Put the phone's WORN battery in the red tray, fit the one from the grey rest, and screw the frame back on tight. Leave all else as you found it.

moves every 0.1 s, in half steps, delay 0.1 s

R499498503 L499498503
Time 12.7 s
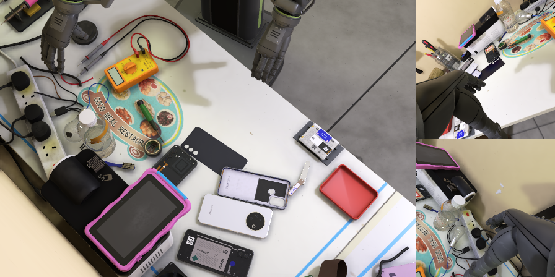C567 R419788423500600500448500414081t513490603i518589604m503590605r489590602l476588586e385726502 L528813433500600500551500586081t513510603i518411604m503410605r489410602l476412586e581793510

R502500504499502498500
R505502507500506489500
R514506512498514475500
R523510519499526457500e483518516
R532512525500540439500e477524523
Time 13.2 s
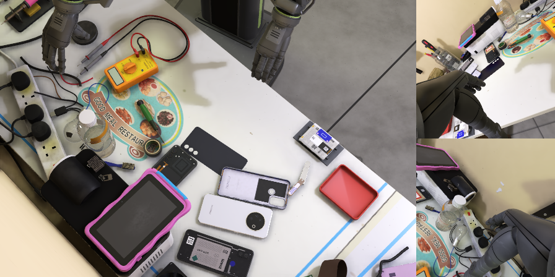C567 R420789424509600499444504417081t513490603i518589604m503590605r489590602l476588586e384728503 L528813433500600500551500586081t513510603i518411604m503410605r489410602l476412586e581793510

R541510531503554419500e473528529
R547502534507568402500e465536541
R550490537512582389500e460542549
R544474538520596377500e459546558
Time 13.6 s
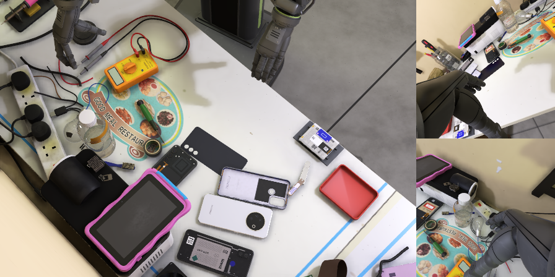C567 R429790428553584490430537439081t513490603i518589604m503590605r489590602l476588586e378733510 L528813433500600500551500586081t513510603i518411604m503410605r489410602l476412586e581793510

R535458537530608366500e458550570
R519444535544616356500e459550578
R499432535556620349500e458546591
R478426535568622341500e463546598 L501500502
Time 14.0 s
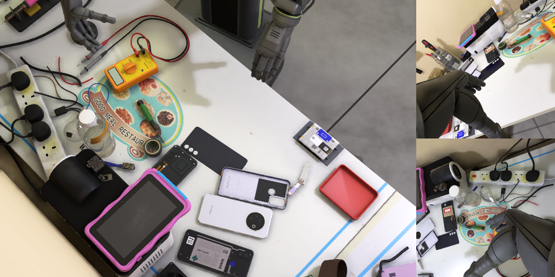C567 R436781433583530453462592491081t513490603i518589604m503590605r489590602l476588586e371741523 L528813433500600500551500586081t513510603i518411604m503410605r489410602l476412586e581793510

R458422535578620339500e468544605
R443424539587612335500
R430428545591604334500
R422434548593594333500e486520610
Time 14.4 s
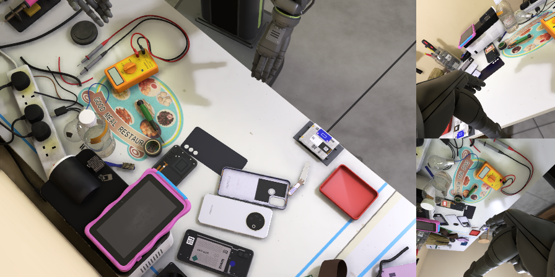C567 R428767437541499409561574527081t513490603i518589604m503590605r489590602l476588586e366747541 L528813433500600500551500586081t513510603i518411604m503410605r489410602l476412586e581793510

R421440550592584336500e492514605
R424446551585572341500e498510603
R428450552577562346500e502502597
R435454551570554356500e505494589
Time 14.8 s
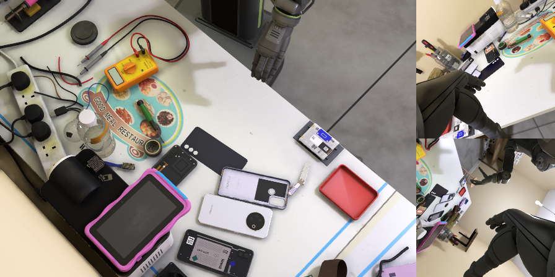C567 R413758446505531405598479498081t513490603i518589604m503590605r489590602l476588586e365748559 L528813433500600500551500586081t513510603i518411604m503410605r489410602l476412586e581793510

R442458548559548367500
R449464543550540381500
R456470536541534396500
R465476530533528414500
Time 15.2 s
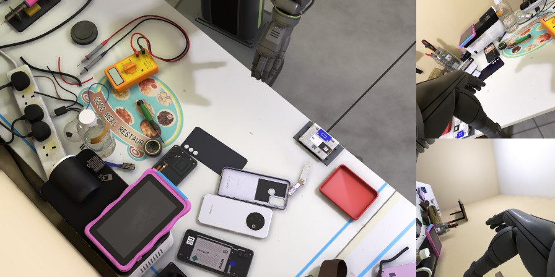C567 R403752454515556419551425458081t513490603i518589604m503590605r489590602l476588586e366745572 L527813433500600500551500586081t513510603i518411604m503410605r489410602l476412586e581793510

R473480522526522433500
R481484517517514452500
R489490511508508473500
R496496506504504488500
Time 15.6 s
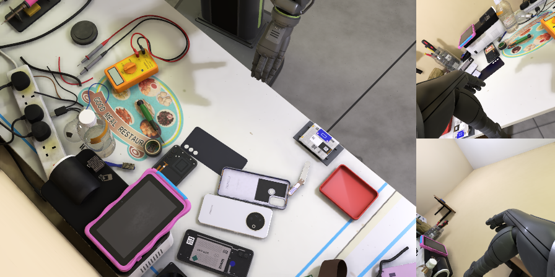C567 R399749458529559424513419442081t513490603i518589604m503590605r489590602l476588586e367743577 L527813433500600500551500586081t513510603i518411604m503410605r489410602l476412586e581793510

hold
R503498501
hold
hold
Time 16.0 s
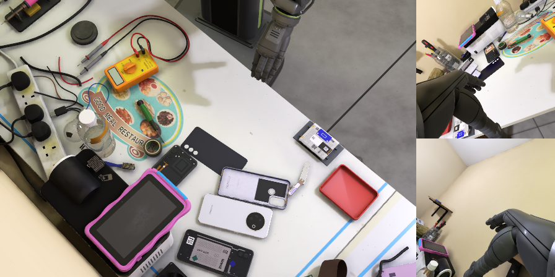C567 R398749458530559425510420441081t513490603i518589604m503590605r489590602l476588586e368743577 L527813433500600500551500586081t513510603i518411604m503410605r489410602l476412586e581793510

hold
R503498501501500497500
R504498500501504487500
R506500498505508472500
R506506498509514455500
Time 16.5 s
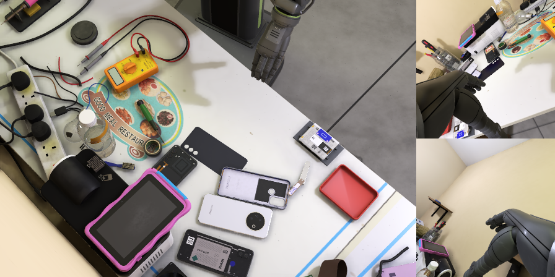C567 R399749458531558425506420441081t513490603i518589604m503590605r489590602l476588586e368744577 L527813433500600500551500586081t513510603i518411604m503410605r489410602l476412586e581793510

R504512500516518441500
R503524503524522433500e509544507
R504532509529522436500e513546510
R504538514531518444500e514544512
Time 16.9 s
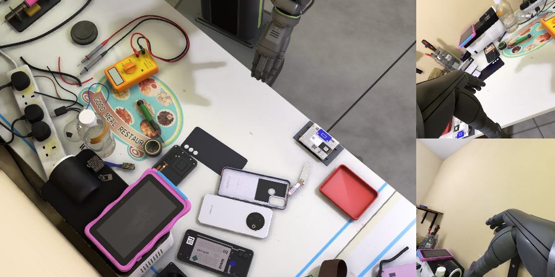C567 R399751458542553426472430434081t513490603i518589604m503590605r489590602l476588586e369751578 L527813433500600500551500586081t513510603i518411604m503410605r489410602l476412586e581793510

R504534516523512458500e512530512
R503524512515506474500e508518510
R503510507508504488500
hold
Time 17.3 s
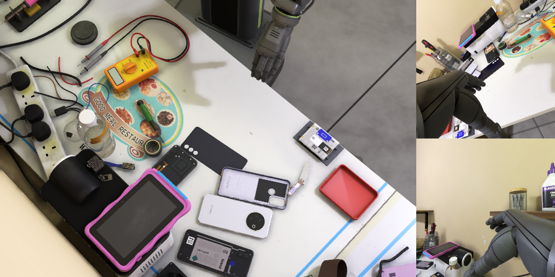C567 R400757460550551430453448429081t513490603i518589604m503590605r489590602l476588586e371755579 L527813433500600500551500586081t513510603i518411604m503410605r489410602l476412586e581793510

hold
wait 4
R503498503
hold
hold
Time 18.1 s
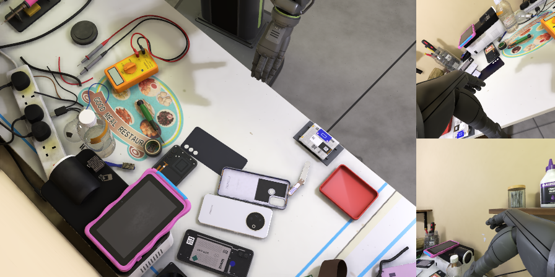C567 R400757460550551430452450428081t513490603i518589604m503590605r489590602l476588586e371755579 L527813433500600500551500586081t513510603i518411604m503410605r489410602l476412586e581793510

hold
hold
R501490502e500490500 L501492502e500494500
R501476502e500476500 L501476502e500478500
R501458502e500458500 L501458502e502460499
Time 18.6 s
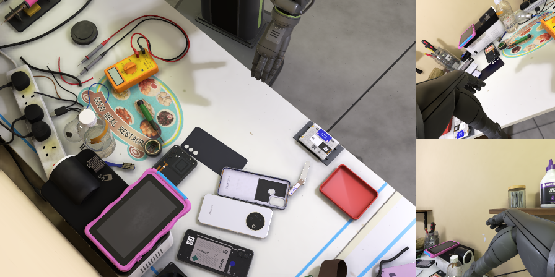C567 R400756461550551430452450428081t513490603i518589604m503590605r489590602l476588586e371754580 L527812433500600500551500586081t513510603i518411604m503410605r489410602l476412586e581792510

R503444501e499446498 L503444501e501450497
R503436501e497442499 L503438501e502446495
R503440501e499444498 L501440502e501448497
R501452502e501450502 L501452502e499448503
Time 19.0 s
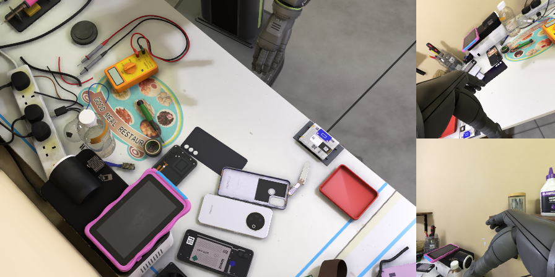C567 R400746460550551430452449429081t513490603i518589604m503590605r489590602l476588586e370744579 L528803433500600500551500586081t513510603i518411604m503410605r489410602l476412586e581783509

R501470502e503466501 L501470502e498460505
hold
hold
hold
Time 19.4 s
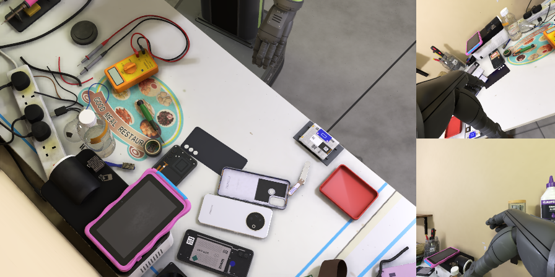C567 R400742461550551430452450428081t513490603i518589604m503590605r489590602l476588586e371740579 L528798433500600500551500586081t513510603i518411604m503410605r489410602l476412586e581778510

hold
B502505500
B506516500
B512529499
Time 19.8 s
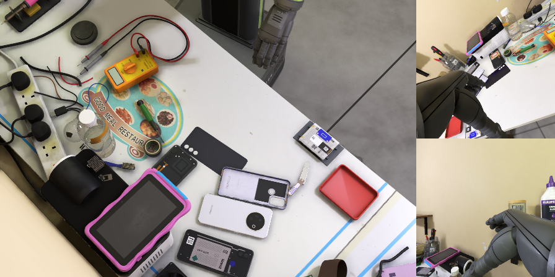C567 R401741460550551430451449429081t513490603i518589604m503590605r489590602l476588586e373740577 L529797432500600499551500586081t513510603i518411604m503410605r489410602l476412586e583778508

B517541499
R510500487 B520550499
B522555499
L500500500 B523557498
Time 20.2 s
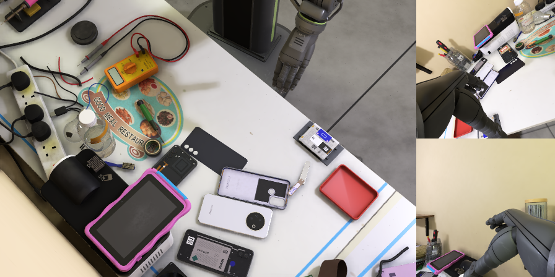C567 R416741440550551430452449429081t513490603i518589604m503590605r489590602l476588586e386740560 L543798412500600500551500586081t513510603i518411604m503410605r489410602l476412586e596778490

B522555498
B519549499
B516541500
B512531499
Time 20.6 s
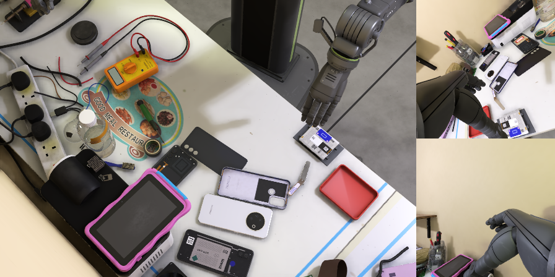C567 R430742422549552430451450429081t513490603i518589604m503590605r489590602l476588586e400740542 L557798393500600500552500586081t513510603i518411604m503410605r489410602l476412586e610778471

B507518499
hold
hold
hold
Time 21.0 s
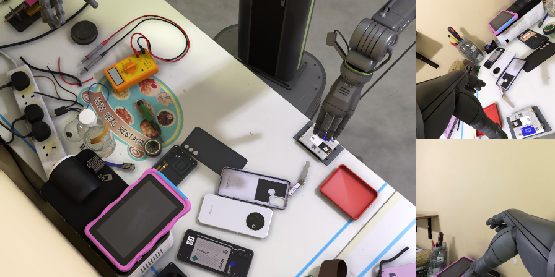C567 R432741419549551430451449429081t513490603i518589604m503590605r489590602l476588586e403740539 L559798390500600500552500585081t513510603i518411604m503410605r489410602l476412586e613778467

hold
hold
hold
hold
